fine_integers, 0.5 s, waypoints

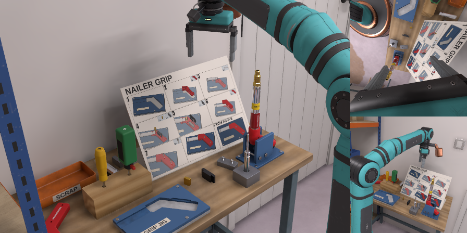R 417 424 1149, 0 0 -100, 0 100 0, 110. Base. Camera -702 59 1615, 80 35 -49, 37 -93 -4
41732,42412,114882,-3,-31385,30,11000,0,0,0

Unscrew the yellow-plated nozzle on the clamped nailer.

41719,42361,114902,-2,-31405,13,11000,-1400,4637,-1136
